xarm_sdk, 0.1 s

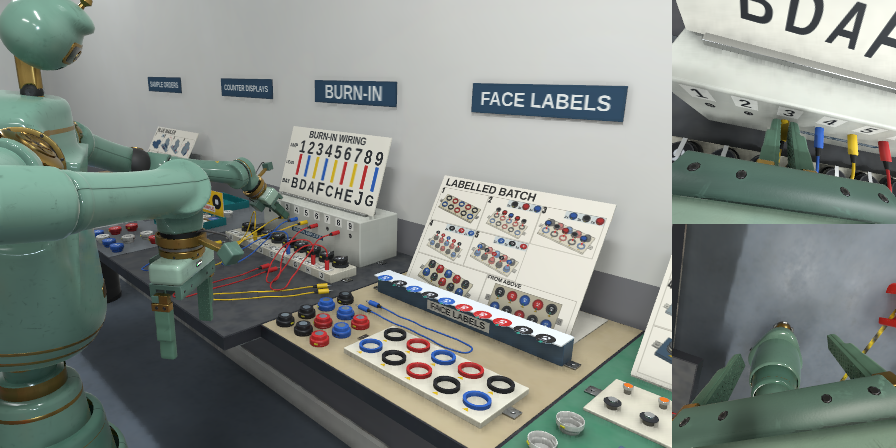R 284 -369 157, -1 0 -100, -54 -84 0, 110. L 657 452 94, 67 24 -71, 35 -94 0, 11. Base. Camera 228 -1131 528, 34 90 -28, 93 -36 -1
right.set_servo_cartesian([284.3, -369.0, 157.0, 179.9, 0.5, -32.5])
right.set_gripper_position(850)
left.set_servo_cartesian([657.0, 451.8, 93.7, 179.7, -45.1, 20.6])
left.set_gripper_position(82)
base.move(0.0, 0.0, 0.0)

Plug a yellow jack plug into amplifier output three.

right.set_servo_cartesian([284.0, -369.2, 157.0, 179.9, 0.5, -32.5])
left.set_servo_cartesian([655.7, 450.9, 94.1, 179.7, -45.2, 20.5])
left.set_gripper_position(159)
